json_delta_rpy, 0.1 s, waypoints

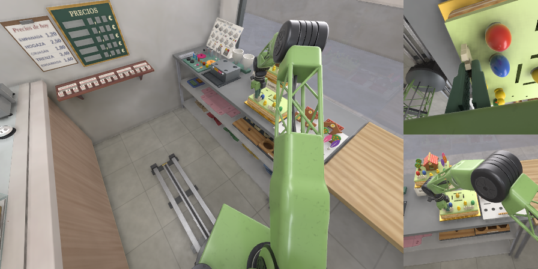R 973 289 65, -9 -19 -98, 90 -45 0, 6. Camera 6 230 761, 54 29 -79, 47 -88 0

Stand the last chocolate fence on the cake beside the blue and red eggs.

{"arm": {"position": {"x": 0.2, "y": 0.6, "z": -12.4}}}
